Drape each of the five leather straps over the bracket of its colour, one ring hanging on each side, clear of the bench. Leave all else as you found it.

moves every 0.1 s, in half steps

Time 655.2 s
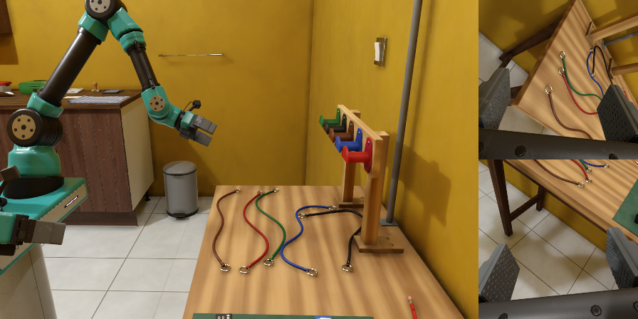C519 R410592410582539542556461427094 L474586566589544490523437426094

R500500500500500500460
R509502504500500500460
R525504512501498503460
R545506522502498505460
R564508529502498505460
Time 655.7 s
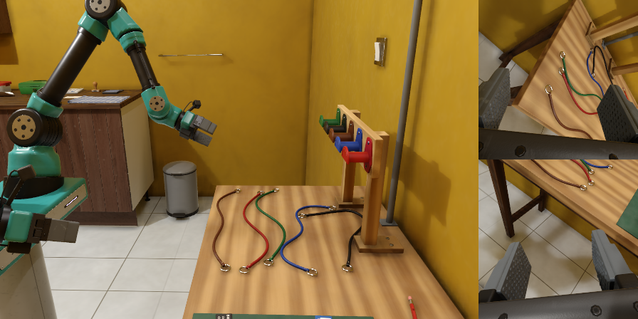C519 R418593414581540543558463427062 L474586566589544491523437426094

R579510535502496507465
R588512539503496508500
R594512541503496508500
R594512541503496508500
R595512544503496508500
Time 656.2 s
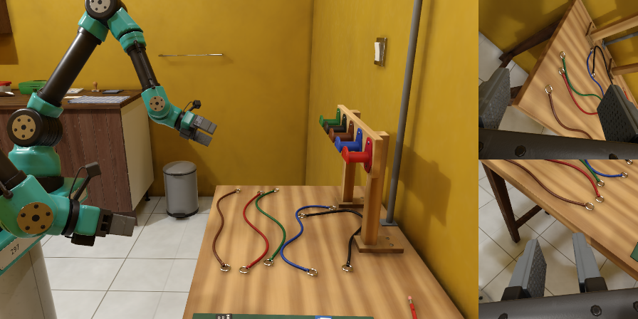C519 R443597425576545548563470428031 L474586566589544491523437426094

R593512543503498508500
R595512542503498508500
R595512542503496508500
R595512544503496508500
R595512544503496508500
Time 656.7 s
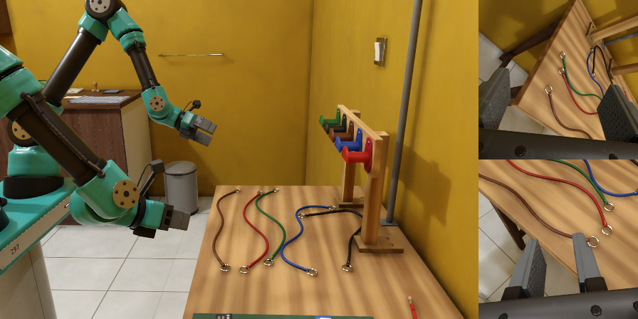C519 R469600437570548552568478430031 L474586566589544491523437426094

R595512542503496508500
R595512542503498508500
R595512542503498508500
R595514542503496510500
R595516542503496510500
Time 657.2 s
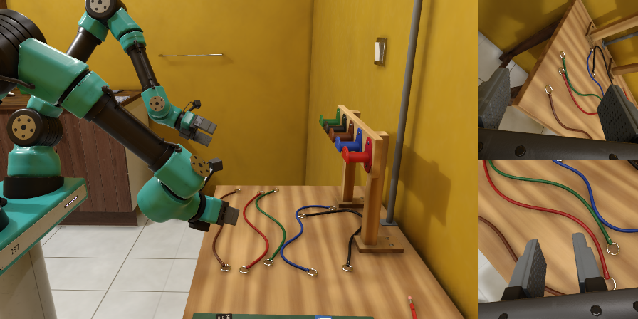C519 R495604449564552557572486432031 L474586566589544491523437426094

R595518542503498508500
R595518542503498508500
R595518542503498508500
R594520541503498508500
R592522538503496508500
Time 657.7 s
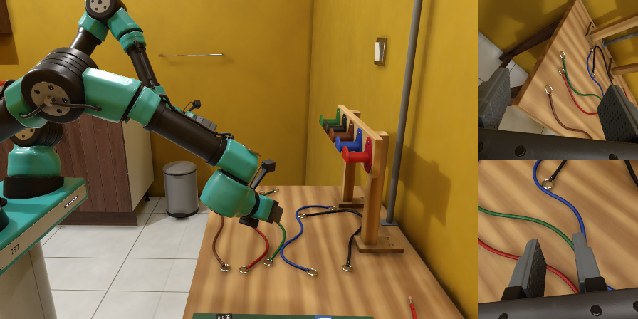C519 R522609461557555561575495434031 L474586566589544491523437426094

R587520536503496508500
R575520534502498505500
R559514525501500503500
R541512516501500503500
R521506506
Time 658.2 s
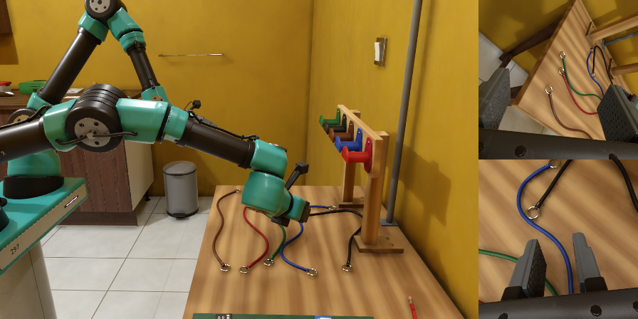C519 R538613468553556564577500436031 L474586566589544491523437426094

R508504501
hold
hold
R507512509
R514524520
R512538524
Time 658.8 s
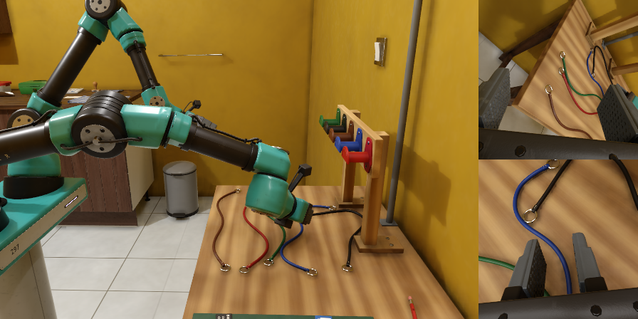C519 R540615471553556563577500436031 L474586566589544491523437426094

R511540517
R506538511
R503526503
R501516498
hold
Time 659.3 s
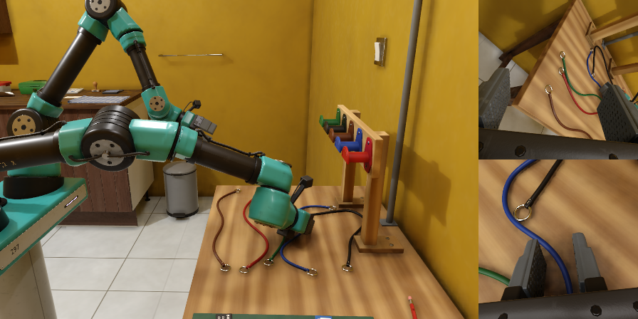C519 R542624473553556563577500436031 L474586566589544490523437426094

hold
R499500502500500500469
hold
hold
hold
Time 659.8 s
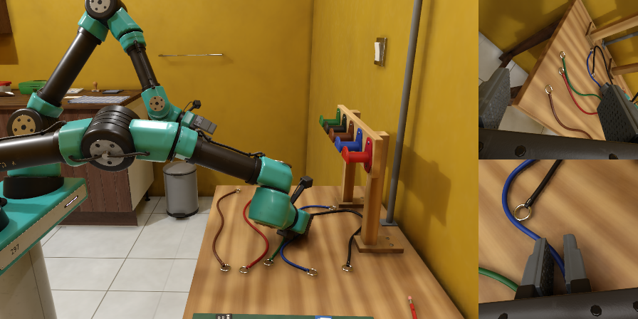C519 R541624473554556563577500436010 L474586566589544490523437426094

hold
hold
R500496500
R501482498497500497500
R501464498493500491500
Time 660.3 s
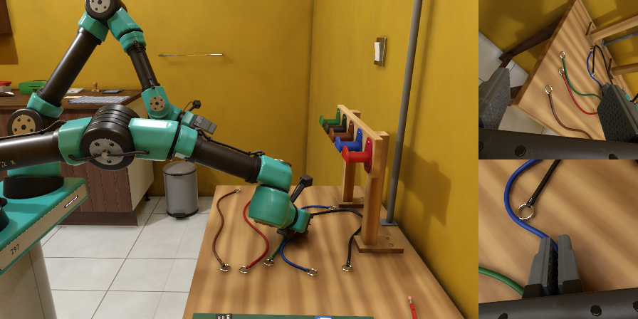C519 R542622473554556563577498436005 L474586566589544490523437426094

R503440499488502482500
R503422499485504479500
R503404497482504476500
R503400497481504473500
R503402497481504473500
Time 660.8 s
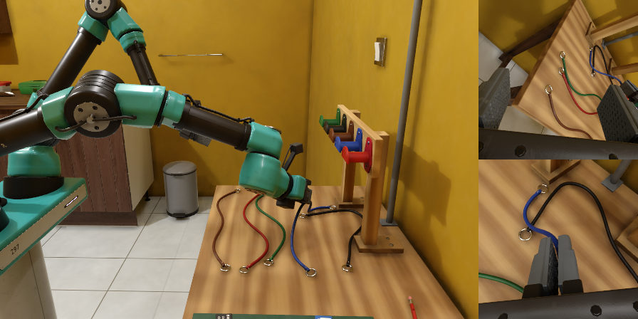C519 R542600472567552553571473436005 L474586566589544490523437426094

R503412499482504476500
R503424499485504479500
R503438499488504482500
R503448499490502487500
R501454498492502488500
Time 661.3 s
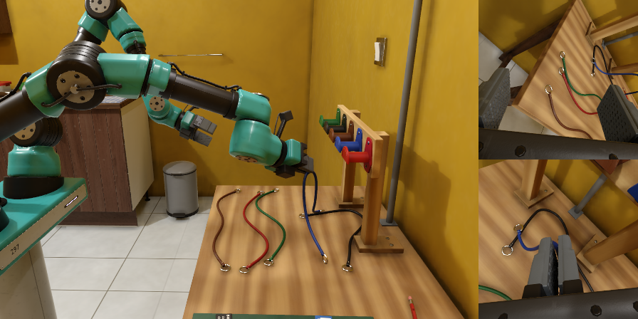C519 R543580472578545544562452439005 L474586566589544490523437426094

R500462500492502488500
R503466499493502491500
R502472501494500493500
R501474498494500493500
R501476498496502494500
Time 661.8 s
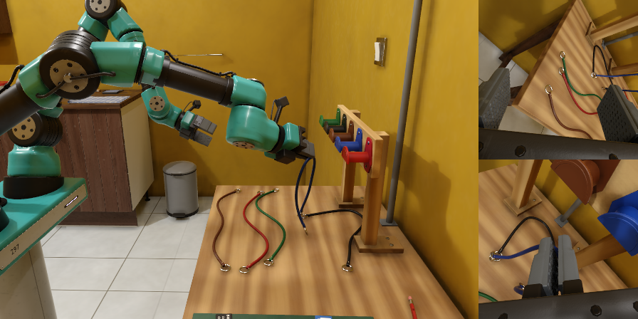C519 R543571472582541540557443442005 L474586566589544490523437426094

R500478500496502494500
R500478500496502494500
R500476500496500494500
R500464500495500491500
R500452500494502489500
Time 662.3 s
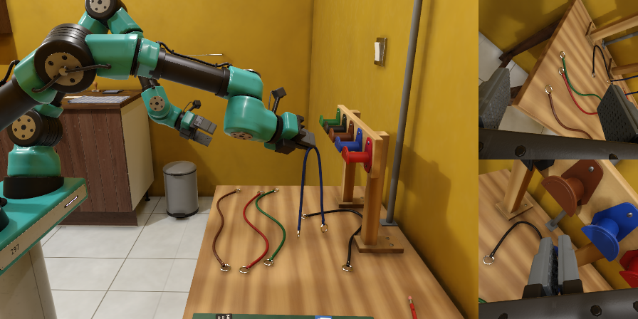C519 R543564471585537537553437444005 L474586566589544490523437426094

R499436504492502488500
R496432505492502488500
R497442503493502491500
R497462501496502494500
R499480502
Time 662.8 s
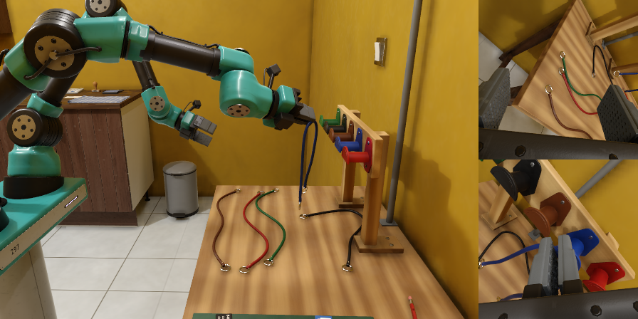C519 R542549472589532534546429447005 L474586566589544490523437426094

R500494500
hold
hold
hold
hold
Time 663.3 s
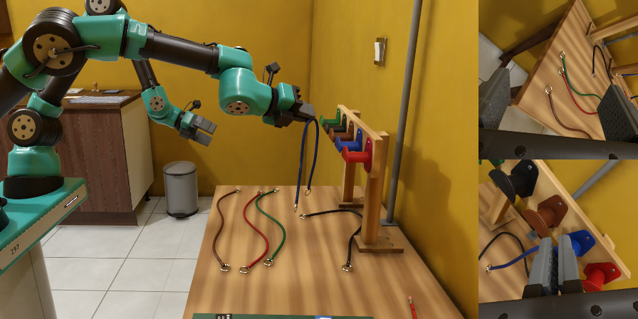C519 R542548472589531533545428447005 L474586566589544490523437426094

hold
hold
R516502498
R533504493
R542506491
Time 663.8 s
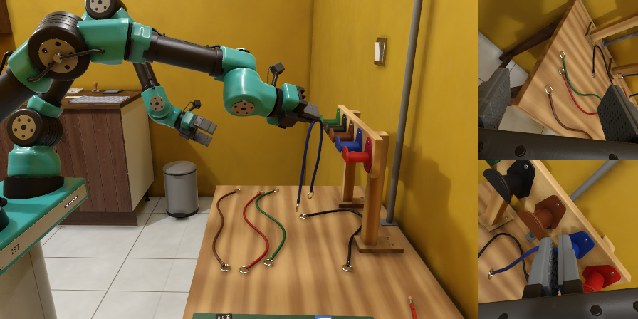C519 R546548472589532534546429447005 L474586566589544491523437426094

R543504489498500499500
R543504484
R541502482
R540504481
R537504482
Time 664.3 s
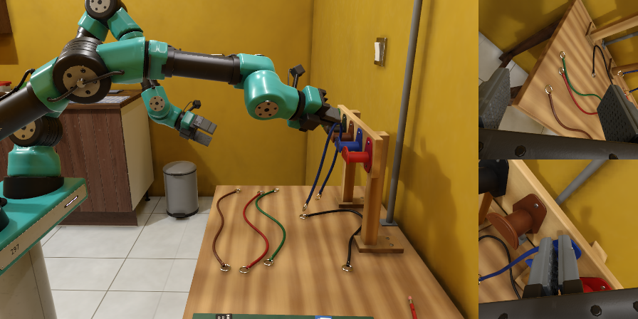C519 R557549467589532533546428448005 L474586566589544491523437426094

R535502482
R533502483
R525512491
R517522500
R509524506
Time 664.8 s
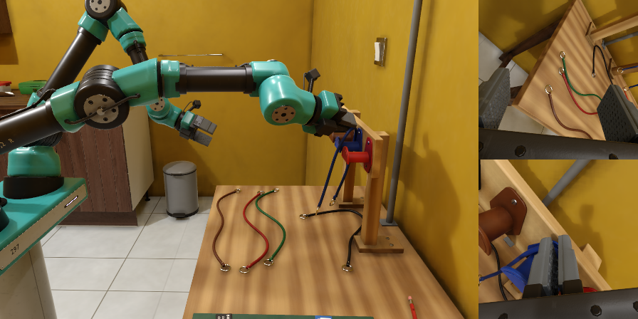C519 R565552464589532533546428448005 L474586566589544491523437426094

R503520508500500500510
R500512504500500500509
hold
R500502500
hold
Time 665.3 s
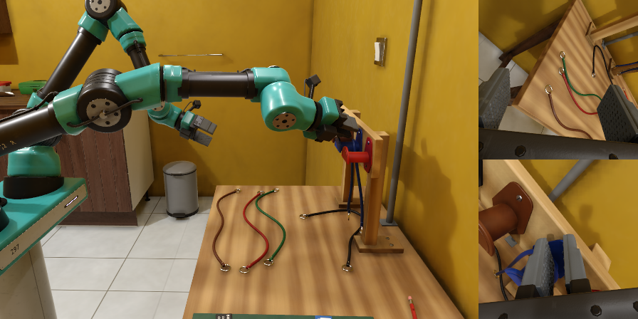C519 R565555465589532533545428448014 L474586566589544490523437426094

hold
hold
hold
hold
hold
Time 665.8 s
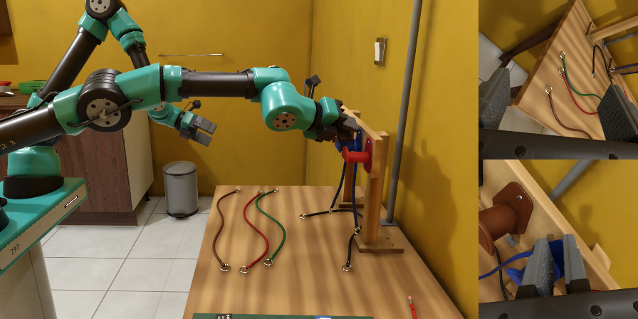C519 R565555465589532533545428448014 L474586566589544490523437426094

hold
hold
hold
hold
hold
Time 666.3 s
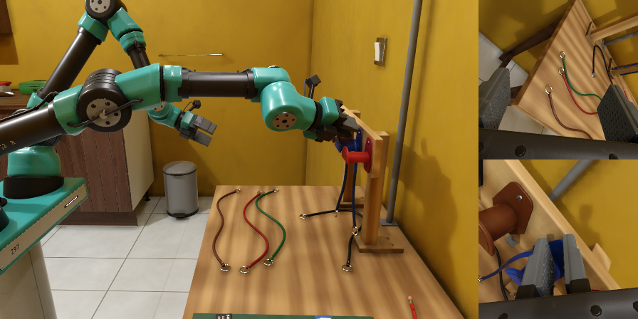C519 R565555465589532533545428448014 L474586566589544490523437426094

hold
hold
hold
hold
hold
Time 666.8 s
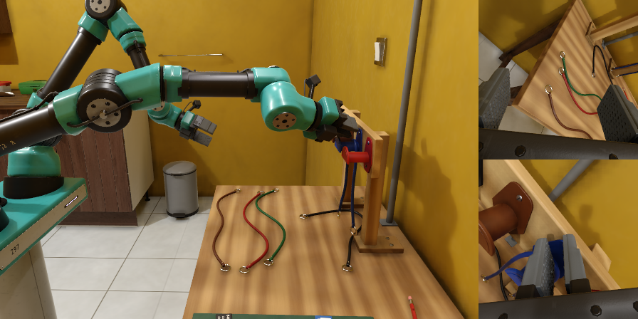C519 R565555465589532533545428448014 L474586566589544490523437426094

hold
hold
hold
hold
hold
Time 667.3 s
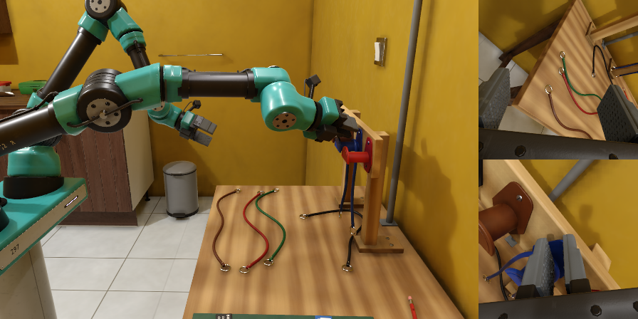C519 R565555465589532533545428448014 L474586566589544490523437426094

hold
hold
R500494500506502502500
R498484499511504504500
R496476499517506505500
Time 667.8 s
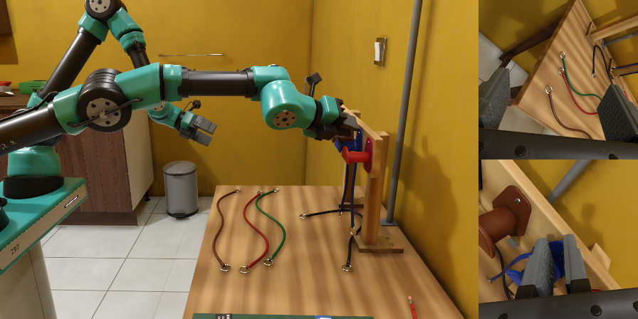C519 R565554465589532533546431444014 L474586566589544490523437426094

R494472498519506505500
R493470497519508507500
R489470500520508508500
R473482504522506509500
R452490507522506509500
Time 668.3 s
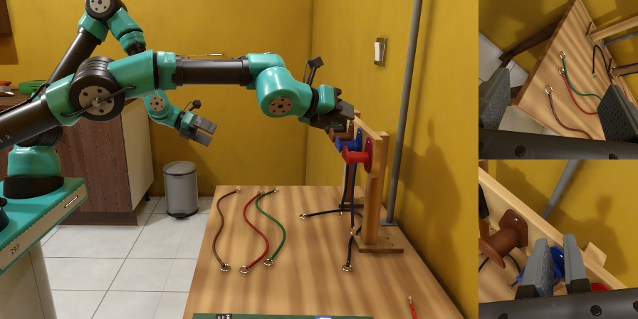C519 R562547465589531534546447429014 L474587566589544490523437426094

R439494508522510509500
R435502511524510509500
R432510514527512508500
R432518514525516508518
R436532516524520509500
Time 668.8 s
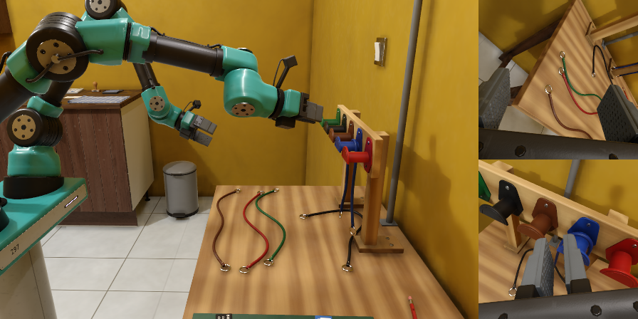C519 R544548469590530531540469414018 L474586566589544490523437426094

R440546515524522509500
R447560514522526511500
R454562514520528510500
R458568514519528512500
R463568513517530511500
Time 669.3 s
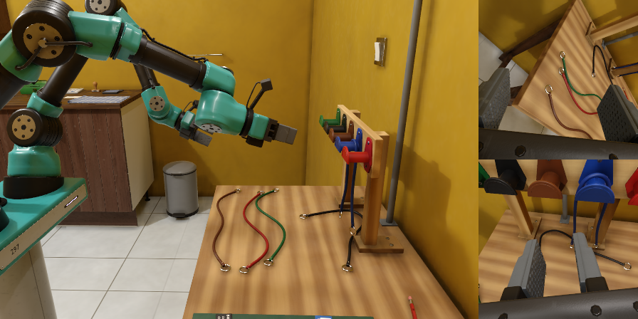C519 R530563473593534514518491402032 L474586566589544490523437426094

R465570512515532510500
R465568512511532511500
R466568510508534512500
R468566511508534512500
R467568513508534512500
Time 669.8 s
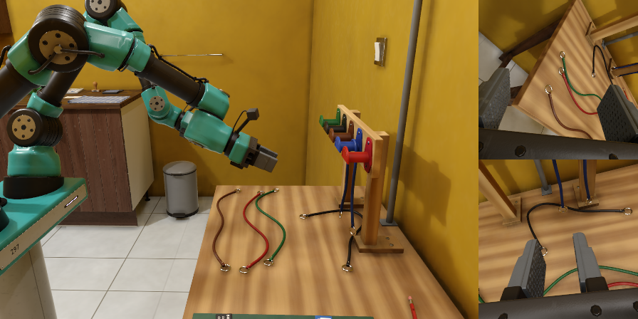C519 R520582476590543489487503401032 L474586566589544490523437426094

R468564511505534510500
R468564511503534510500
R468562509503534510500
R468562511502534511500
R468562511502534511500
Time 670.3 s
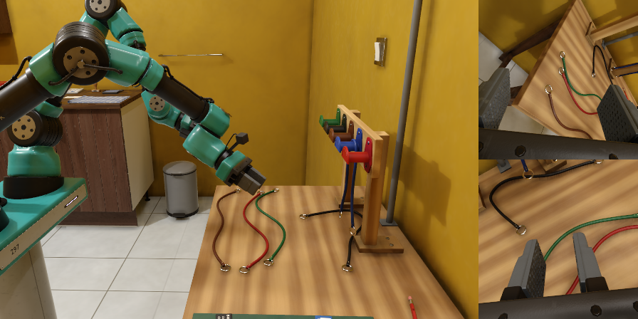C519 R511600479577552463455504411032 L474586566589544491523437426094

R471552508501530509500
R476544506499526508500
R481534505499520508500
R488522504500512504500
R495510502499506502500
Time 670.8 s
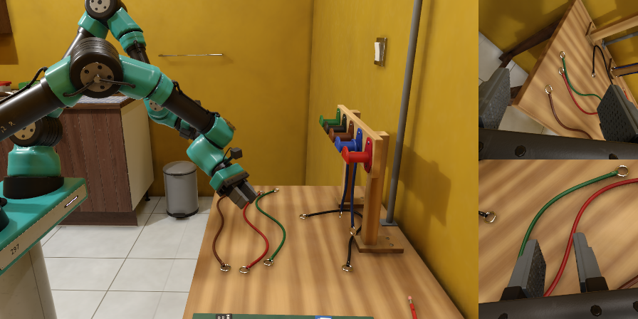C519 R505611481564557448437500423032 L474586566589544491523437426094

hold
hold
R507514494
R513532488
R514544486
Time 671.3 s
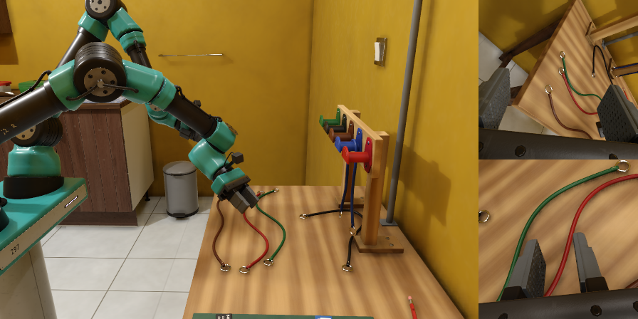C519 R506615480563557448436500423032 L474586566589544490523437426094

R511546489
R507540494
R503528497
R501514498
R500506500
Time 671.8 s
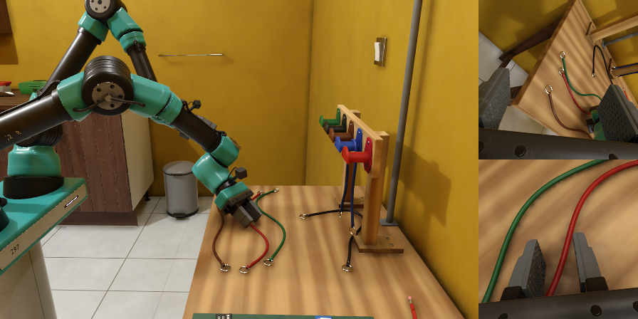C519 R508624478563557448436500423032 L474586566589544490523437426094

hold
R500500500502500501468
hold
hold
hold
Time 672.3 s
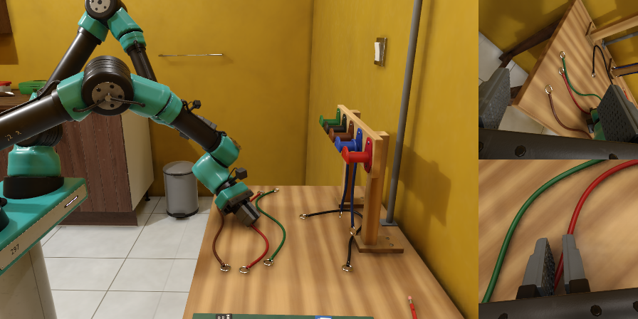C519 R508624478563558448436500423009 L474586566589544490523437426094

hold
hold
R500498500
R500490500498496499500
R501478503498488499500
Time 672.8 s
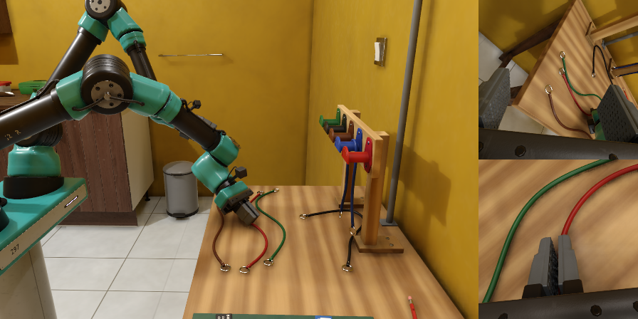C519 R508622478564557449438500421005 L474586566589544490523437426094

R503462503497480501500
R503450503495474502500
R503442503496470500500
R500436504496466500500
R502432505494464500500
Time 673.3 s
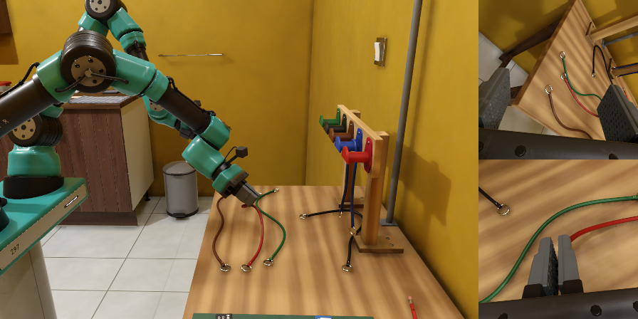C519 R508607479576556466462495407005 L474586566589544490523437426094

R502432505494466498500
R503434503493468497500
R503434503493468497500
R500444504493472497500
R501448503493476495500
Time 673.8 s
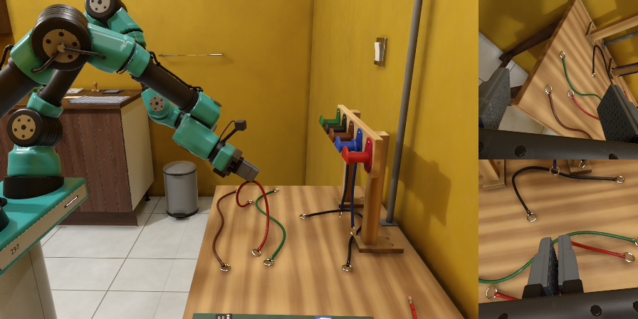C519 R509590480584552486490489401005 L474586566589544490523437426094

R501454503493478495500
R501460503495482496500
R501466503494484498500
R501468503494484498500
R499470502495486496500
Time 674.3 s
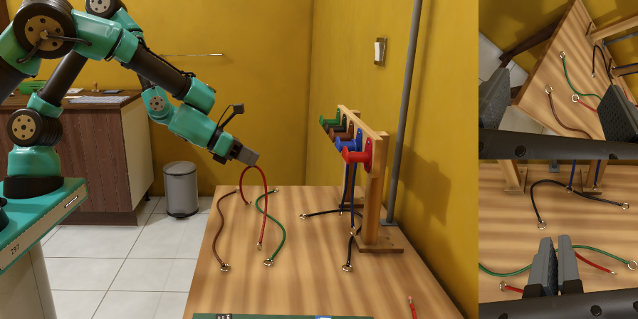C519 R509579481587548498507484402005 L474586566589544490523437426094

R499472502495488496500
R501478503497490497500
R502478501497490497500
R500480500496492499500
R500482500496492499500
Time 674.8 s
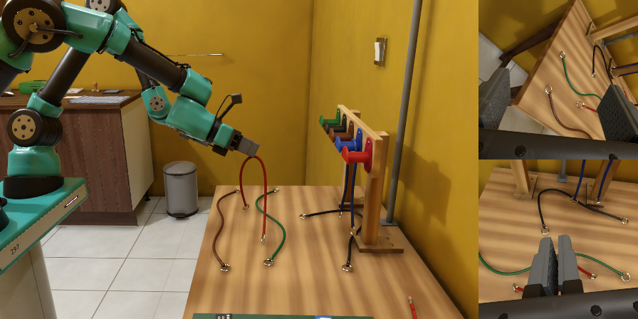C519 R509573481589546504515480403005 L474586566589544490523437426094

R499482502496492499500
R500482500497494497500
R502484501497494497500
R500486500496494499500
R500486500498494499500
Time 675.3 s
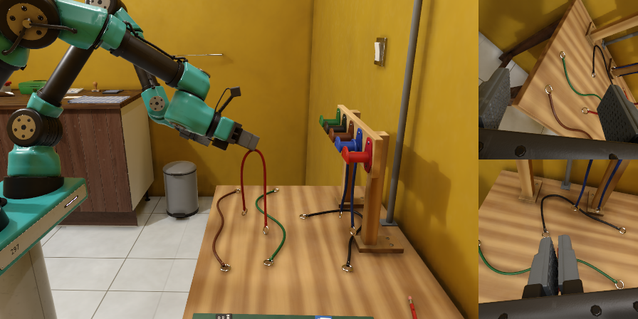C519 R509569481589544508521476405005 L474586566589544490523437426094

R502488501499494497500
R503484499497492497500
R506478496495490496500
R516468487491486494500
R528462477488482491500
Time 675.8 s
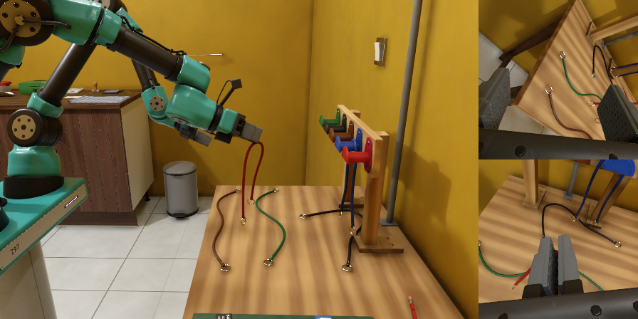C519 R512562479590541515529470409005 L474586566589544490523437426094

R541464460485480490500
R551472453480480490500
R554476450480480490500
R552478454480480490500
R551476453478482489500
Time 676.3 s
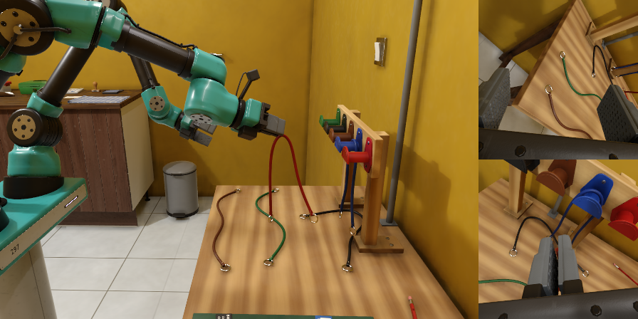C519 R526555467589537525542451423005 L474586566589544490523437426094

R547476458480484490500
R547480456480484490500
R546480460478484489500
R544480459480486490500
R539482466482488491500
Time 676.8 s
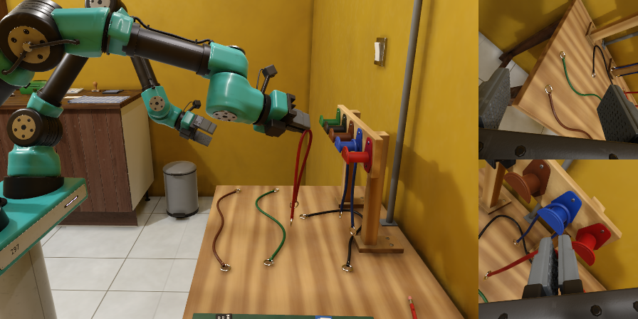C519 R538550455589535531546434441005 L474586566589544491523437426094

R528488472485492494500
R520492482489494496500
R510494491
hold
hold
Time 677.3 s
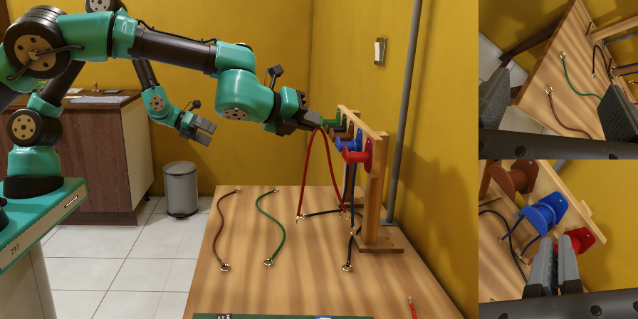C519 R541548452588534532547429448005 L474586566589544490523437426094

hold
hold
hold
hold
hold
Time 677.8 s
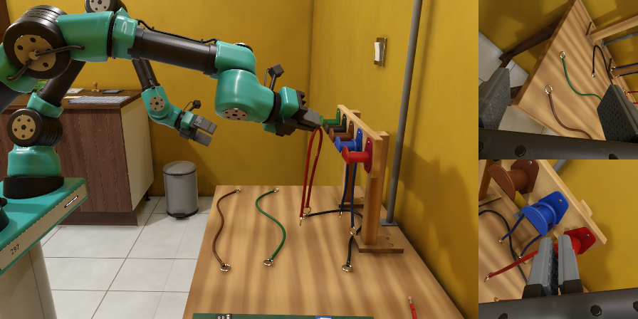C519 R541548452588534532547429448005 L474586566589544490523437426094

hold
R516502498501500498500
R534502494
R544504492501498496500
R545502490
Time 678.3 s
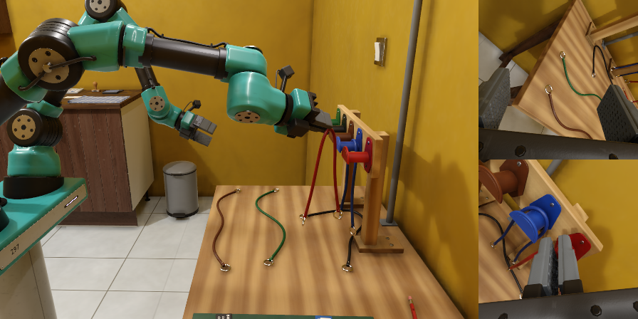C519 R549549450589532533546428447005 L474586566589544491523437426094

R544504485
R540500486501500498500
R540502481
R537502482
R535504482
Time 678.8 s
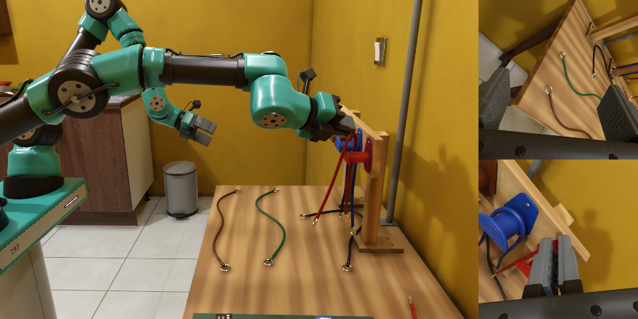C519 R560549446589532534546428448005 L474586566589544491523437426094

R532504485
R524514494
R516522504
R509522510
R505520510500500500510
